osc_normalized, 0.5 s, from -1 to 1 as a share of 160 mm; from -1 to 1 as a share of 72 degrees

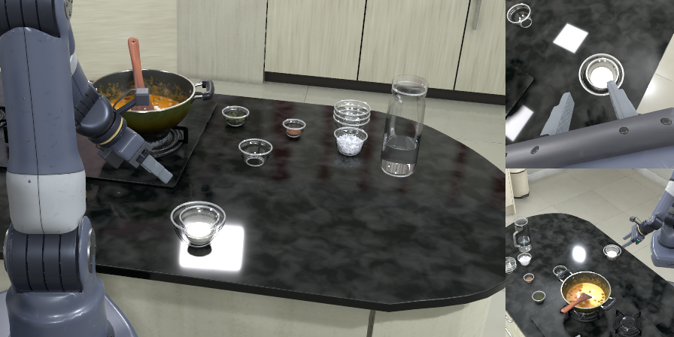R 345 202 150, 64 -10 -76, -2 -99 11, 50. Camera -256 -894 861, 52 70 -49, 81 -58 4

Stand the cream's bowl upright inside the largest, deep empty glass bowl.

[-0.084, 0.008, 0.106, 0.000, 0.000, 0.000, -0.47]
